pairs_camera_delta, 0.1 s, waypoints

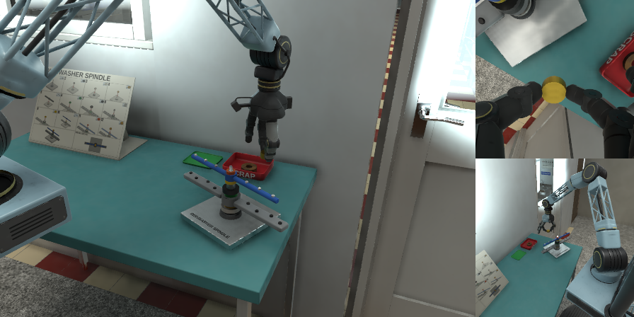R 81 -25 1157, -1 89 45, -19 -44 88, 27, tips 0 -27 175, 30 95 176, 0 23 177, -30 96 176. Camera 669, 1 -89 -45

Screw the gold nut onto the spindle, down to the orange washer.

position x=-15 y=-22 z=-29 rotation rx=+0.0 ry=-15.7 rz=-7.5 grip=-15 thumb thumb_x=+0 thumb_y=+11 thumb_z=-3 index index_x=+0 index_y=+0 index_z=+0 middle middle_x=+0 middle_y=-17 middle_z=-6 ring ring_x=+0 ring_y=+0 ring_z=+0
